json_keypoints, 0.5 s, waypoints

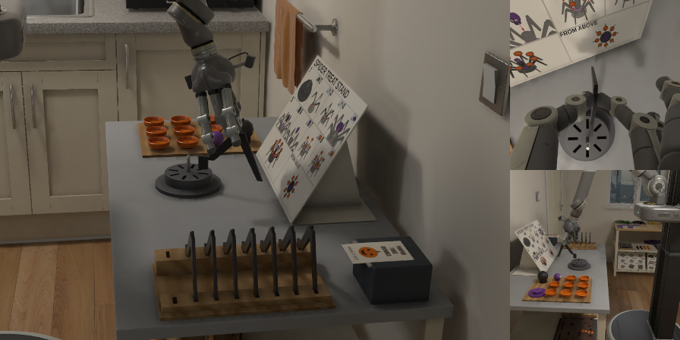R 611 -42 151, 32 -22 -92, -44 -89 6, 0, tips 0 -12 175, 30 95 176, 0 10 177, -30 94 176. Base. Camera 263 -1825 781, 20 91 -37, 98 -21 3
{"arm": {"points": [572.1, -15.0, 261.4, 615.0, -32.9, 150.3, 606.2, -50.8, 151.6], "thumb": [0.0, -11.9, 174.6], "index": [30.3, 94.7, 176.3], "middle": [0.0, 10.3, 177.0], "ring": [-30.3, 94.3, 176.3]}, "base": [0.0, 0.0, 0.000]}

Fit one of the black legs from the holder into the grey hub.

{"arm": {"points": [572.9, -9.3, 256.0, 616.5, -25.7, 144.9, 607.9, -43.7, 146.0], "thumb": [0.0, 12.7, 160.5], "index": [30.3, 95.3, 176.4], "middle": [0.0, -29.2, 151.6], "ring": [-30.3, 94.0, 176.5]}, "base": [0.2, 0.0, 0.000]}
